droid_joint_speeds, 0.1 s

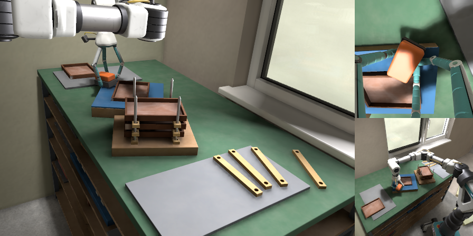R joints 86 56 -82 84 -98 94 -121, 572 -336 859, -4 -8 -100, 85 -53 0, 34, tips 0 -47 199, 7 10 194, -4 10 194. Torso joints 298. Base. Camera -606 -572 1290, 90 -4 -44, -1 -100 8

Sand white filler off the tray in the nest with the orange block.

[0.02, -0.01, 0.02, -0.24, -0.02, -0.01, -0.23, 0.89, 0.000, 0.000, 0.000, 0.000, 0.000, 0.000, 0.000, 0.000, 0.000, 0.000, 0.000, 0.000, 0.00]
